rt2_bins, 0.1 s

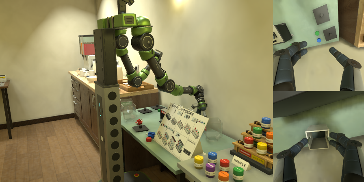R 596 -206 809, 0 -1 -100, 16 99 0, 58, tips 0 -38 146, 12 37 147, -12 37 147. L 506 367 1090, 0 0 -100, 32 95 0, 59, tips 0 38 145, 12 -38 146, -12 -38 147. Base. Camera -647 -1747 1494, 39 89 -22, 91 -41 -4

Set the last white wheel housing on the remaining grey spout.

0 128 128 128 128 128 128 178 128 130 128 128 126 128 128 126 128 128 128 128 128 128 128 135 128 128 128 128 128 128 128 128 128 128 128 128
